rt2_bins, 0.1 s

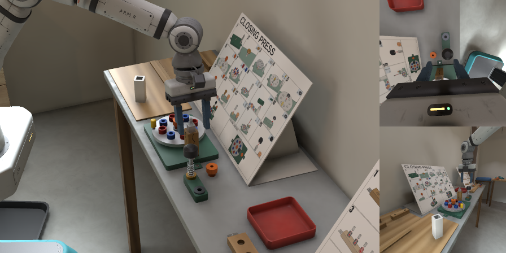R 650 -145 150, 6 -16 -98, -93 -36 0, 54. Camera 666 -1383 991, -2 83 -56, 100 1 -2

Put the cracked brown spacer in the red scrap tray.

0 126 141 128 104 119 129 129
